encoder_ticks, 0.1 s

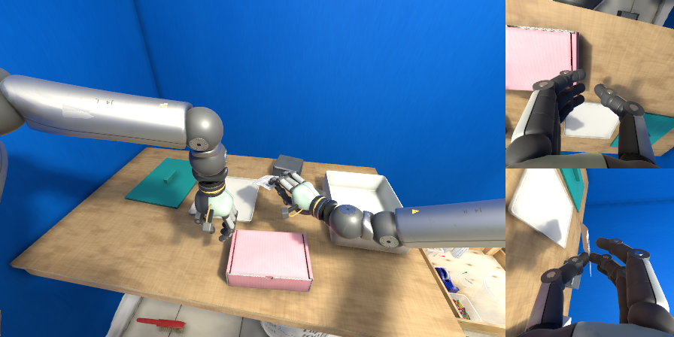R joints 105 35 -138 113 28 -26 92, 640 14 193, 68 70 -21, 14 17 98, 0, tips 0 -9 145, 23 18 146, 0 5 145, -23 18 147. L joints 122 34 -117 116 -73 20 84, 475 167 157, 0 2 -100, -9 100 2, 13, tips 0 16 145, 23 -15 146, 0 -15 146, -23 -15 146. Torso joints 732. Base. Camera 142 14 615, 80 13 -59, 17 -99 0
3248,2443,482,3331,2363,1751,3100,0,0,-9,145,23,18,146,0,5,145,-23,18,147,3438,2432,720,3370,1221,2273,3008,13,0,16,145,23,-15,146,0,-15,146,-23,-15,146,732,0,0,2048

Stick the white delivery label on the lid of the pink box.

3217,2535,534,3343,2309,1976,3017,0,0,-4,143,23,18,147,0,-1,142,-23,18,147,3436,2433,719,3371,1222,2270,3009,14,0,16,145,23,-15,147,0,-15,147,-23,-15,146,733,0,0,2048
